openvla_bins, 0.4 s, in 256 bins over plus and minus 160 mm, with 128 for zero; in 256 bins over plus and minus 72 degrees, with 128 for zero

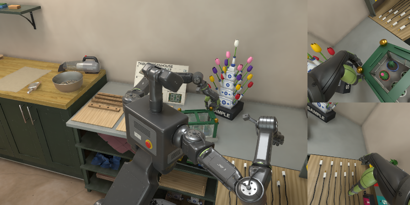R 524 209 1189, 1 85 53, 74 -36 57, 96, tips 15 -12 123, 21 106 124, 4 106 125, -13 107 122, -28 104 102. L 370 35 1640, 1 84 54, -97 -13 22, 28, tips 15 -25 125, 24 -68 125, 6 -68 125, -9 -40 64, -21 -39 57. Base. Camera 1065, -1 -85 -53

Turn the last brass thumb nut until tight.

128 128 128 128 128 128 255 128 128 128 128 128 128 128 128 128 128 128 128 128 128 128 128 129 128 127 71 93 73 128 128 128 128 128 128 128 128 128 128 128 129 128 128 129 128 128 128
